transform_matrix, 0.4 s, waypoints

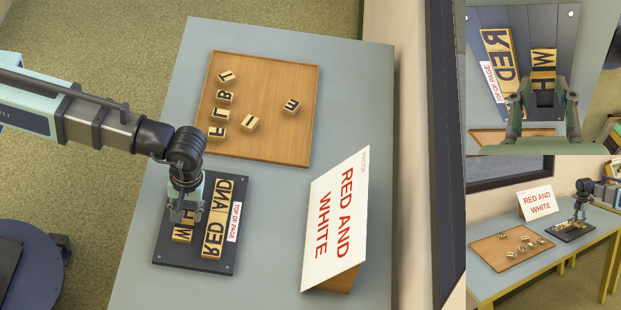R 606 -78 62, 0 1 -100, -100 -2 0, 41. Camera 770 -988 1439, -5 62 -78, 99 15 6
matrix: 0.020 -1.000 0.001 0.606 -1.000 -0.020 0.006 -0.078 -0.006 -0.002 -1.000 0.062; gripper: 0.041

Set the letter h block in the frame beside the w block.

matrix: 0.013 -1.000 0.001 0.605 -1.000 -0.013 0.003 -0.081 -0.003 -0.001 -1.000 0.053; gripper: 0.026
